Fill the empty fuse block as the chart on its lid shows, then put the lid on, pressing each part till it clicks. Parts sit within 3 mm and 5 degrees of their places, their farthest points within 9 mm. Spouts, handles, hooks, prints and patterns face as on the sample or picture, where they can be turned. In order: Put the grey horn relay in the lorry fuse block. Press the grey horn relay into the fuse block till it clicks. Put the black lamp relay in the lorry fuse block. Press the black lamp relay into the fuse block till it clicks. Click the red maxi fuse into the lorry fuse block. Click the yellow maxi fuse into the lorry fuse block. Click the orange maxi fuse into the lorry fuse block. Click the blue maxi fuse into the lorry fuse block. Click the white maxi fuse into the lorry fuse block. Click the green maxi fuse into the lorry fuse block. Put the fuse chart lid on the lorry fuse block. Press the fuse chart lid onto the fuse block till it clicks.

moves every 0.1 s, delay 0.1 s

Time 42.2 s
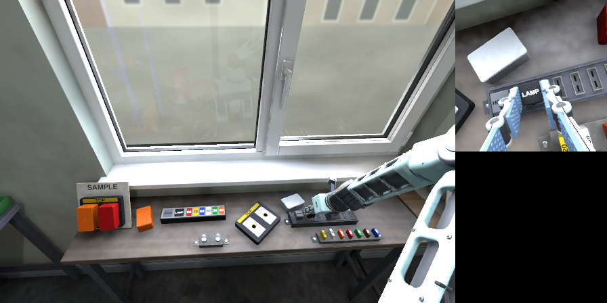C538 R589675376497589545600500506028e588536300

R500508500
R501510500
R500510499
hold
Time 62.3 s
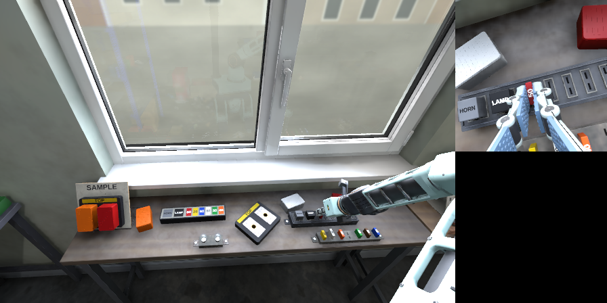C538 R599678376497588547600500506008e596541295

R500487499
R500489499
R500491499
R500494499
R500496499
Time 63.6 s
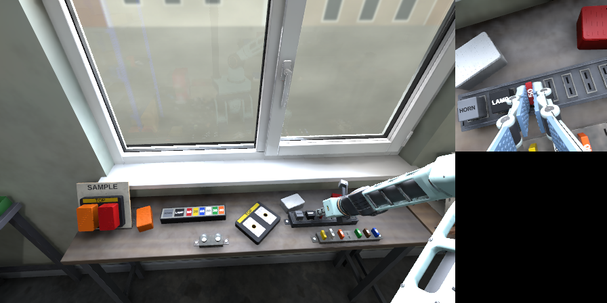C537 R599678377497588548600500506008e598543296

R500517498
R500519498
R500521497
R500523497
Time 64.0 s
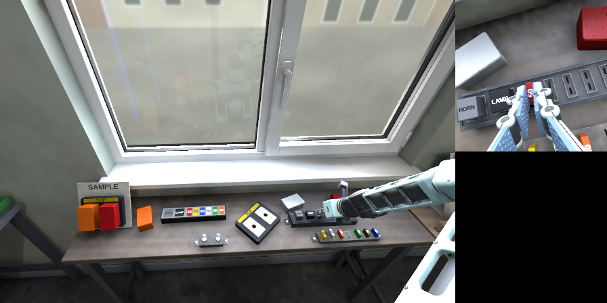C537 R600679377497587550600500506008e601544296

R500523497
hold
R501503503499500500500
hold
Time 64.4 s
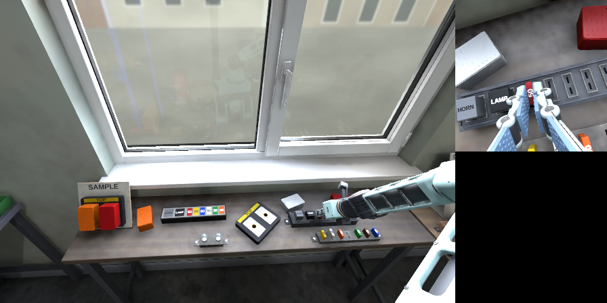C537 R600679377497587550600500506008e601544295

hold
R501503502
hold
hold
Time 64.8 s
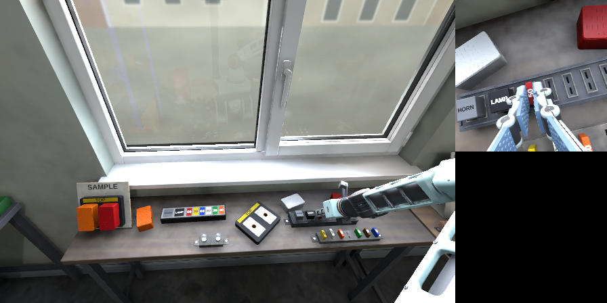C537 R599679377497587549600500506008e600543295

R501503502500500500511
hold
hold
hold
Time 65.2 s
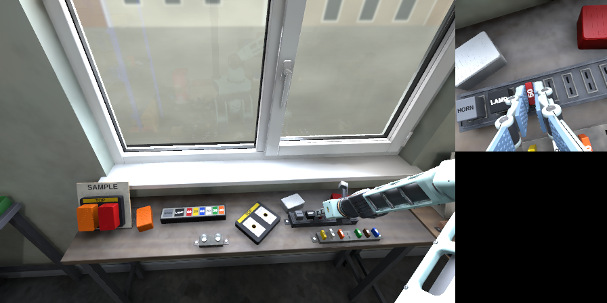C538 R599680377497587549600500506019e600544295

R500498500
R500493500
R500486497
R499480490
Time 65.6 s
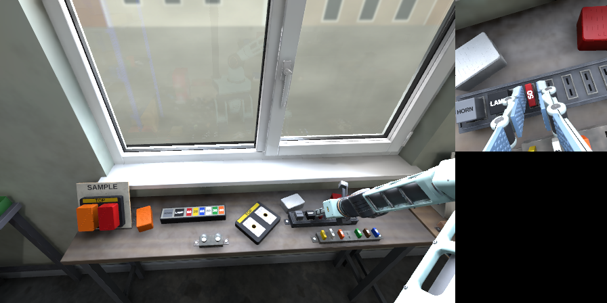C538 R599678377497587549600500506020e598541294

R497481480
R495491465498500500500
R494503455497500500500
R495512459
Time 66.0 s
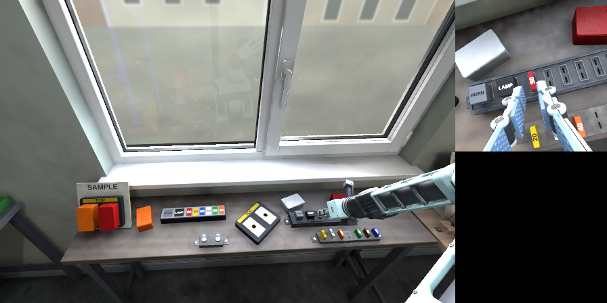C538 R598672363498588547600500506020e599535285

R496517470498500501500
R498519485
R500518496
R501516500
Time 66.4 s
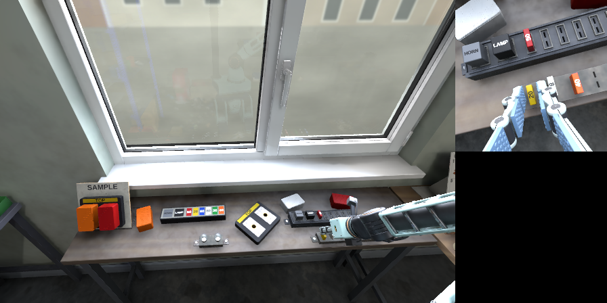C538 R596678355497589546600501506020e605540281

R500512500
R500506500
hold
hold
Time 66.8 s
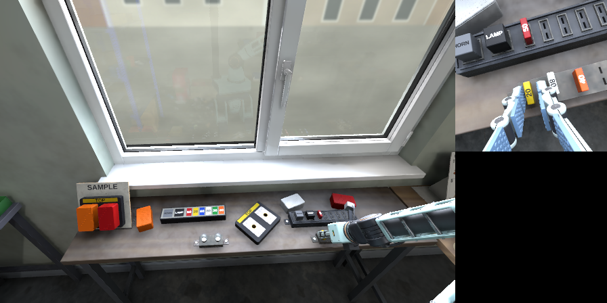C538 R596682355497589546600501506020e607542282

hold
R499499501
hold
hold
R499500500
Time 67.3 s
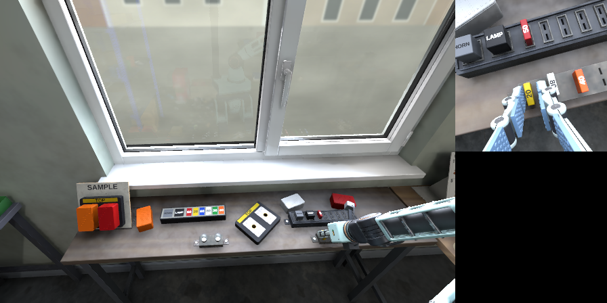C538 R596682355497589546600501506020e606542282

hold
hold
R500500500501500500481
hold
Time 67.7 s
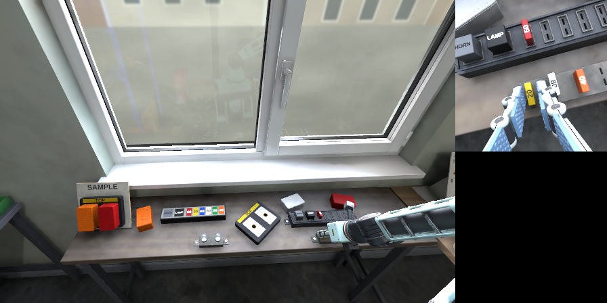C538 R596682356497588547600501506017e607542282

R500500500500500500500
R501500500
R501499500
R501495500
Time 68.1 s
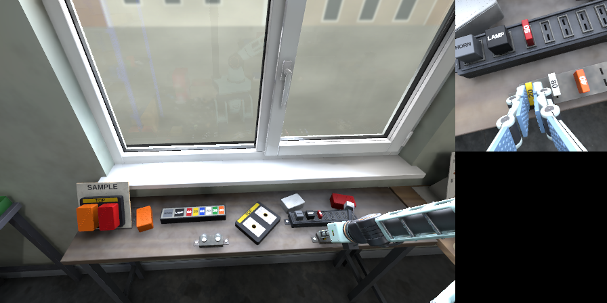C538 R596682355497588547600501506008e607542282

R501488500
R501479500
R502472502
R505474514
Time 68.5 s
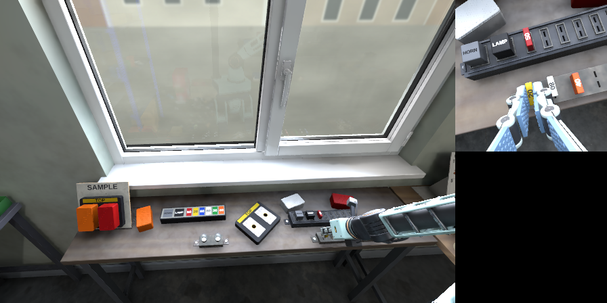C538 R596674356497588547600500506008e602535280

R511480528
R517488539
R519496542
R515506535501500499500
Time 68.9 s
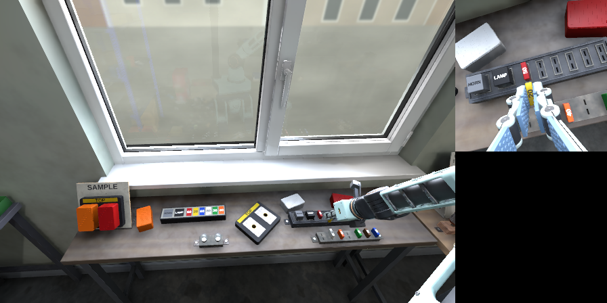C538 R603668370496589546600501506008e594533290

R511513525
R506515513
R502513504
R500507500
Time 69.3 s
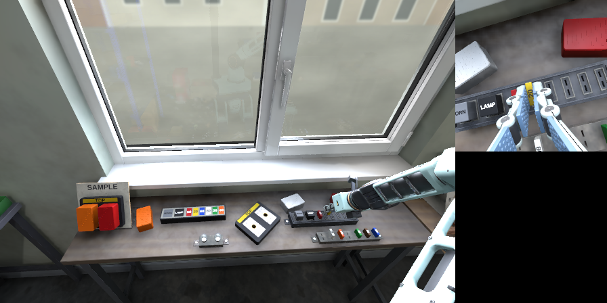C538 R606674377497588546600500506008e596540295

hold
hold
hold
R500502499
R500504499499500500500
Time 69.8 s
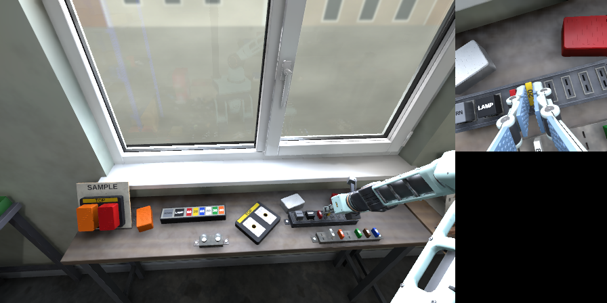C538 R606675377497588547600500506008e596540295

R500506500
R500507501
R501509500
R500511499
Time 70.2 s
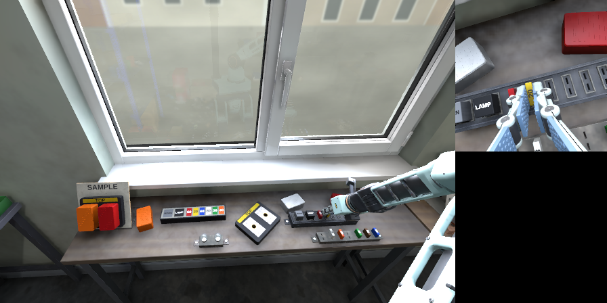C538 R606677377498589546600500506008e597542297

R500515499
R500519498
R499522498498500500500
R499526497
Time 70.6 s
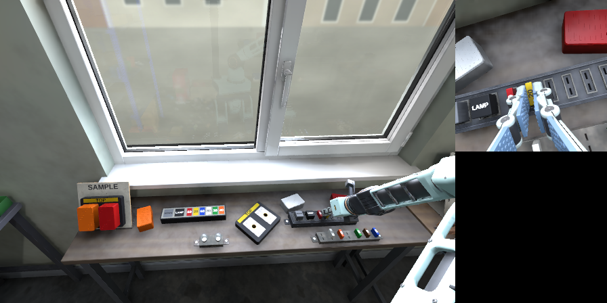C537 R607679378498588548600499506008e600544297

R499526497496500501500
R499521497
R499516498497500501500
R500509499498500501500
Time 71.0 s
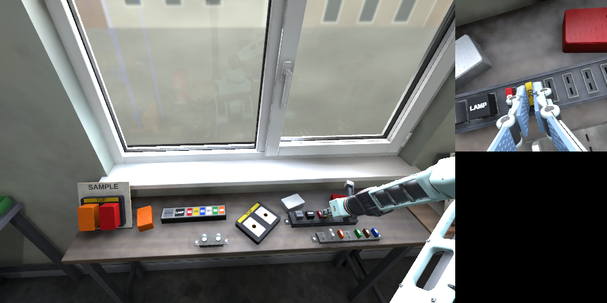C537 R607680378498588547600499506008e599545298

R500504499
R500499499499500500500
R500498499
hold
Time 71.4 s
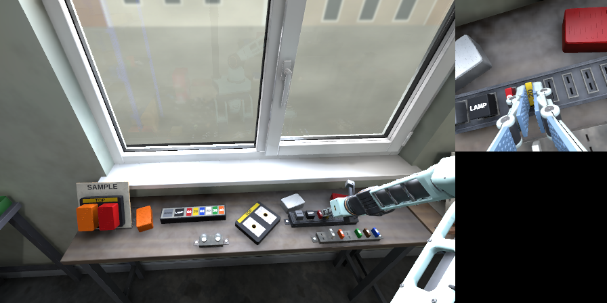C538 R606679377497588547600500506008e598544296

hold
R500498499499500500510
R500498499499500500508
hold
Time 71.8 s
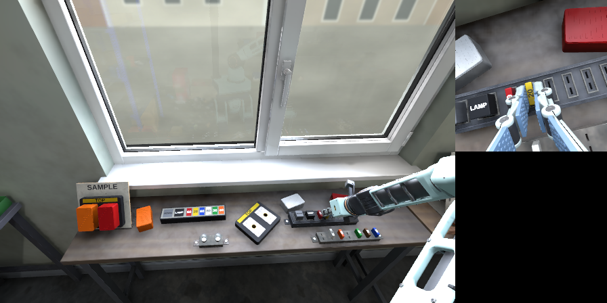C538 R606679377497589546600500506018e598543297

hold
R500497500
R500491500
R501484496
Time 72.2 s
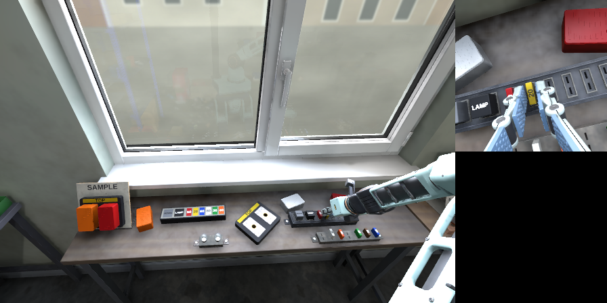C538 R606677377498589546600500506017e596542297

R503479489
R509483477501500500500
R514494462
R516506457501499501500
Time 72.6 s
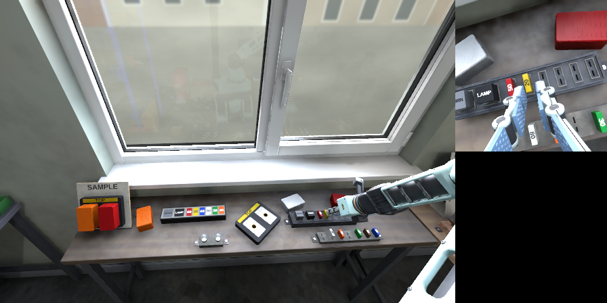C538 R610671365498588547600500506017e598536287

R513513462
R508517475
R504519489500500500500
R501518498
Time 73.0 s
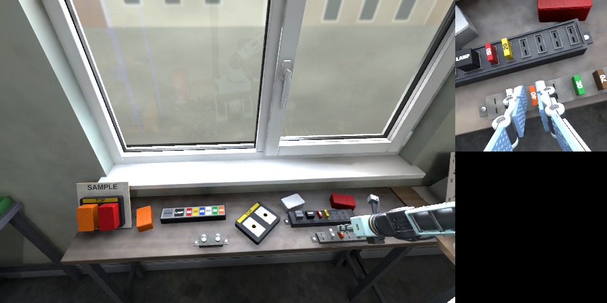C538 R613678356497588548600500506017e608541276

R500515500
R500510500
hold
R500501500
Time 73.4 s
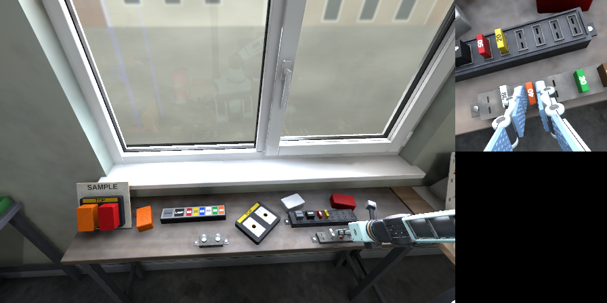C538 R613682356497588548600500506017e611545277

hold
hold
R500500500500500500484
hold
hold
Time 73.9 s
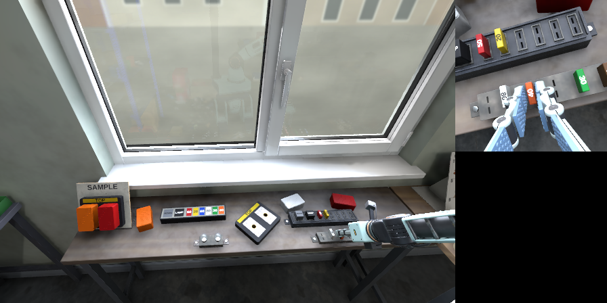C538 R613682356497588548600500506009e611544277

hold
hold
hold
R500497500
R500490500
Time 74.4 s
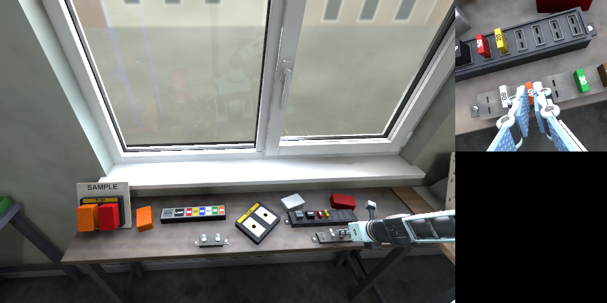C538 R613681356497588548600500506008e610544277

R500480500
R501471501
R508471510e485481500
R521479523e490494511
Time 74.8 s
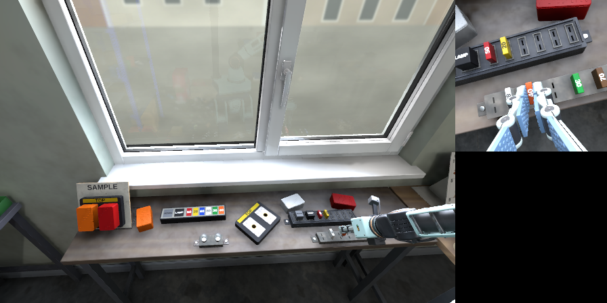C538 R614672357497588548600500506008e605536276

R532488535e494506522
R535495540501500500500e498515527
R534501538e502521527
R528508531e505524522
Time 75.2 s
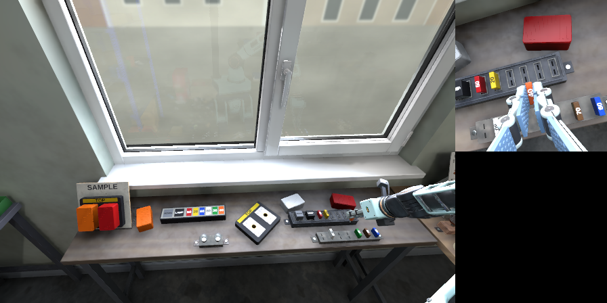C538 R627668371496588547600501507008e603541287

R519513521
R509516509
R502512502
R500506499
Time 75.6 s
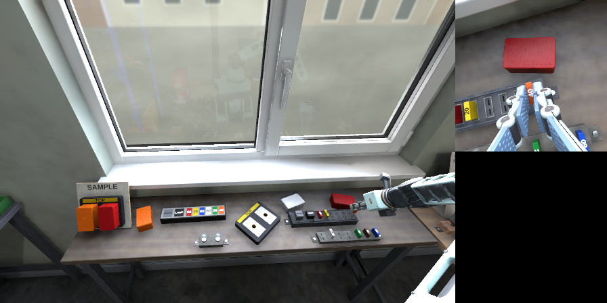C538 R634674378497588548600500506008e606549292

hold
hold
hold
R500501500
R500503500
